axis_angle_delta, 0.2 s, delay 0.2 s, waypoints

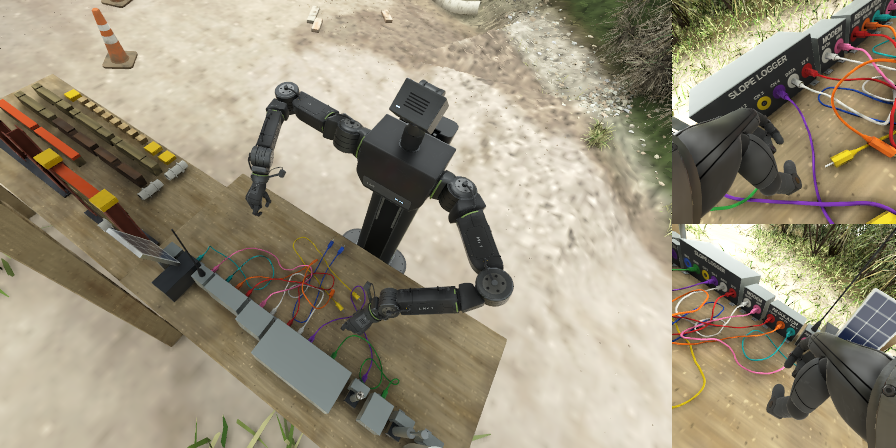R 392 -349 171, -2 26 -97, 100 9 0, 15, tips 14 20 91, 14 59 92, 5 37 62, -9 34 55, -19 34 49. L 514 128 72, -17 -26 -95, -97 22 12, 15, tips 14 -20 91, 14 -59 92, 5 -37 63, -8 -34 55, -18 -34 49. Base. Camera 845 171 1182, -48 -23 -85, -56 83 9

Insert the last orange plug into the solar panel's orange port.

right position: 0.0 0.0 0.0; rotation: 0.45 0.89 -0.09 0.5; thumb: 0.0 0.0 0.0; middle: 0.0 0.0 0.0; ring: 0.0 0.0 0.0; little: 0.1 0.0 -0.1
left position: -1.4 -4.3 -0.4; rotation: -0.13 -0.11 -0.99 21.5; gripper: 1.5; thumb: 0.0 0.0 0.0; index: 0.0 0.0 0.0; middle: 0.0 0.0 -0.1; ring: 0.0 0.0 0.0; little: 0.0 0.0 0.0
base: 0.0 -0.1 0.0
